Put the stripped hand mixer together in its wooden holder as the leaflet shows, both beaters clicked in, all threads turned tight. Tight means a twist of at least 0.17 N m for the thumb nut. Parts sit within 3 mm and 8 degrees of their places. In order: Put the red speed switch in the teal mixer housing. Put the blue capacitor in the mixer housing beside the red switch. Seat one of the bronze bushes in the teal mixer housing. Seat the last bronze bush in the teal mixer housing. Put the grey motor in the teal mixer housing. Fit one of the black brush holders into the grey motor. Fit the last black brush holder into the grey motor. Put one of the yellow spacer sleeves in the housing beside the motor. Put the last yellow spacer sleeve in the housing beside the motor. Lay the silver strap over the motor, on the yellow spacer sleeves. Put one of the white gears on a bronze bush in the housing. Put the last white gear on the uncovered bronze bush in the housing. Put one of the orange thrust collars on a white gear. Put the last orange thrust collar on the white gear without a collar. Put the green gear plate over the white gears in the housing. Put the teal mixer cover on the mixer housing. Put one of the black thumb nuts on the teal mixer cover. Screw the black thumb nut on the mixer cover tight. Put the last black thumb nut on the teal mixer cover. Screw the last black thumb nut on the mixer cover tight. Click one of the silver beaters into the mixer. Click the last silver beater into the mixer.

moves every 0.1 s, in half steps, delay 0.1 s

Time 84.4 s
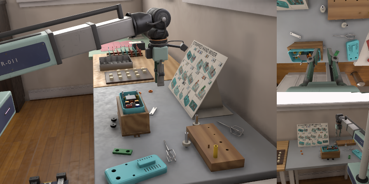C521 R515588495500600501516501401027e493534485

R592518366
R592526366
R592534368498500500500
R590542370
R588552372
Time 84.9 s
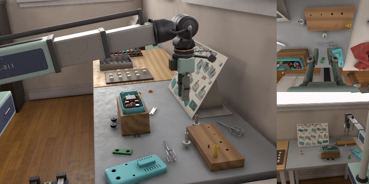C521 R532592470500600501516501401027e506537466

R583564378
R577578388
R564586409498500498500
R547592432
R528582457
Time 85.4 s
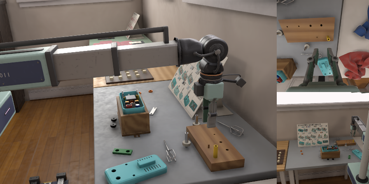C521 R549608446500600501516501401027e524552444

R515568477
R506546492
R502526498
R500512500
hold
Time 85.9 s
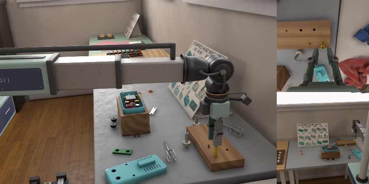C521 R550618443500600500516500401027e525560442

hold
hold
R500506500
R502512500
R502522500
R502526500
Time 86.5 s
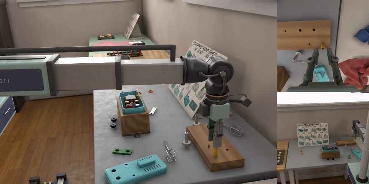C521 R551619443500600500516500401027e525561442

R500524500
R500518500
hold
hold
hold
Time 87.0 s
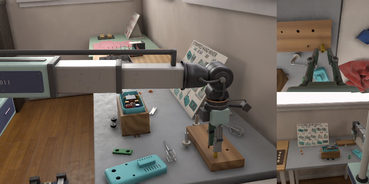C521 R551623443500600500516500401027e526565442

hold
R500500500500500502480
hold
hold
hold
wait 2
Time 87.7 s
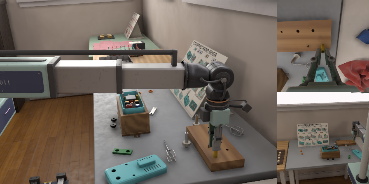C521 R551623443500600500516500401012e526565442

R500492502500500500495
R500478502
R496446506
R485408517
R466380538
R445374561
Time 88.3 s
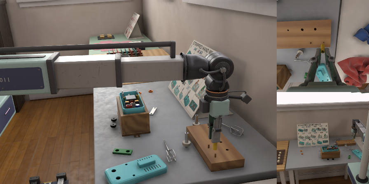C521 R550614445500600500516500401012e525559442

R426386579
R410404594
R401422605500500500500
R395436613
R391446615
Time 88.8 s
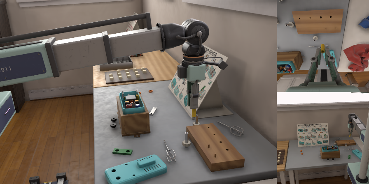C521 R532592464500600500516500401012e507537460

R389454617
R387464619
R387472621
R387478621
R387484621
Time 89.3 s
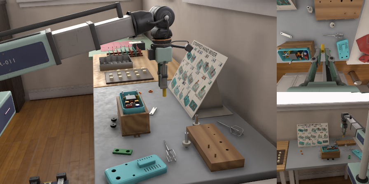C521 R509584489500600499516499401012e486531480

R385490621
R385496621
R385506621
R389514619
R397524609
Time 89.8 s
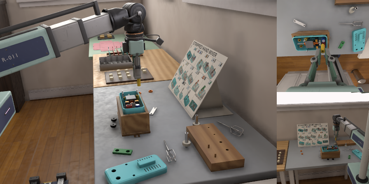C521 R489583511500600499516499401012e470530497

R410536596
R431544573
R456548548
R477542525
R490528510
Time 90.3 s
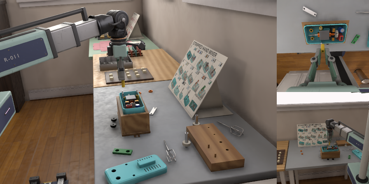C521 R473592528500600500516500401012e454538512

R496516504
hold
R500502500
hold
hold
hold
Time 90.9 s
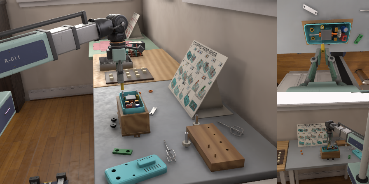C521 R473593528500600500516500401012e454540512

hold
R500502498
R500506498
R500510498
R502512498
R500514498
R500514500
R500514500
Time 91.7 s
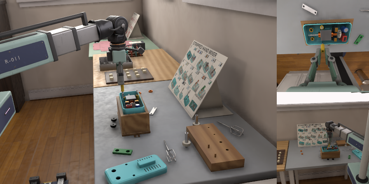C521 R473596528500600500516500401012e454542512

R500514500
R500516500
R500516500
R500516500
R500516500
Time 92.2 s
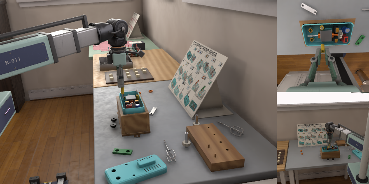C521 R473599528500600500516500401012e454544512

R500516500
R500514500
R500514500
R500514500
R500516500
